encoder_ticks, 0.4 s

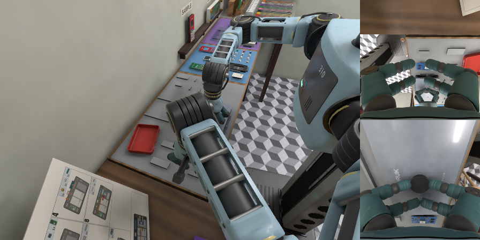R joints 82 25 -93 109 -99 83 92, 387 -14 21, 1 5 -100, -99 12 0, 25, tips 19 -21 109, 19 20 109, -19 8 103, -19 -8 103. L joints 86 74 -77 125 -80 93 45, 380 247 131, -2 -14 -99, 99 -12 0, 16, tips 19 16 109, 19 -16 109, -19 -16 109, -19 15 109. Torso joints 618. Base. Camera 318 499 586, 24 -64 -73, -95 -30 -5
2977,2333,992,3292,916,2997,3090,25,19,-21,109,19,20,109,-19,8,103,-19,-8,103,3029,2894,1174,3474,1141,3104,2556,16,19,16,109,19,-16,109,-19,-16,109,-19,15,109,618,0,0,2048

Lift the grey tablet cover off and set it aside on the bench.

2991,2312,1015,3128,952,3003,2944,10,19,-15,106,19,12,105,-19,13,106,-19,-13,106,3029,2894,1174,3474,1141,3104,2556,16,19,16,110,19,-16,109,-19,-16,109,-19,16,109,618,0,0,2048
